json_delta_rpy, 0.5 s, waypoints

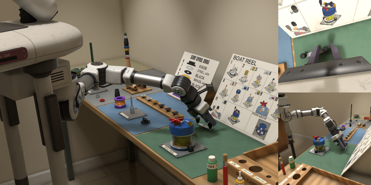R 840 -140 39, 56 -15 -81, -25 -97 0, 38. Camera -443 -1269 744, 60 74 -31, 76 -65 -8

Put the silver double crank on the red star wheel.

{"arm": {"position": {"x": -0.4, "y": -0.2, "z": -10.8}}}
